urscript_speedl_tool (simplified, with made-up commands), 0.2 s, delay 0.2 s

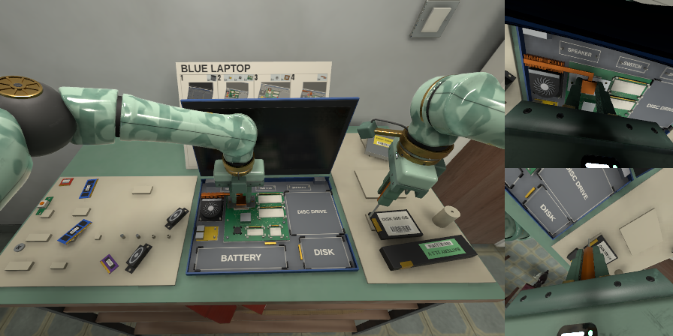R 272 371 266, 0 100 0, 34 0 94, 17. L -30 478 336, 0 100 0, 100 0 2, 25. Base. Head -1 47. Camera 509, 0 73 68, 100 0 0

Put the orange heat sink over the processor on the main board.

right: speedl(in_tool([0.000, 0.000, 0.000, 0.00, 0.00, 0.00]), a=5)
right: rq_move(221)
left: speedl(in_tool([0.002, 0.000, 0.000, 0.00, 0.00, 0.00]), a=5)
left: rq_move(255)
set_base([0.000, 0.000, 0.00])
set_head([0.00, 0.00])
